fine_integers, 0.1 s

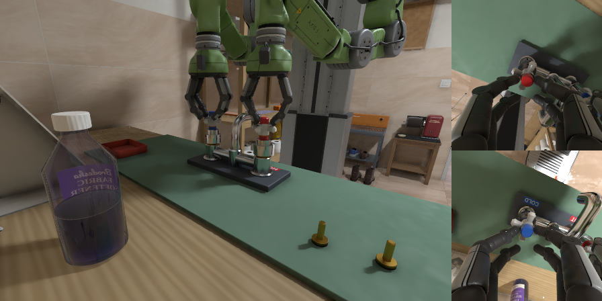R 506 -69 152, 0 0 -100, -38 93 0, 22, tips 18 -19 147, 18 19 147, -18 19 147, -18 -19 147. L 473 78 152, 0 0 -100, 38 -93 0, 22, tips 18 19 147, 18 -20 147, -18 -19 147, -18 20 147. Base. Camera 911 328 228, -73 -62 -30, -65 76 0
50559,-6930,15159,6054,-30808,-16,2206,1842,-1893,14673,1842,1913,14658,-1842,1912,14658,-1842,-1924,14659,47325,7788,15167,-30834,-6011,-48,2212,1842,1860,14659,1842,-1952,14651,-1842,-1915,14651,-1842,1953,14651,0,0,0

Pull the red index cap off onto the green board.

50553,-6937,15171,6052,-30810,-19,1376,1842,-1404,14673,1842,1424,14657,-1842,1424,14657,-1842,-1435,14658,47317,7781,15179,-30836,-6011,-49,1385,1842,1373,14659,1842,-1462,14650,-1842,-1426,14650,-1842,1462,14650,5,-10,-2
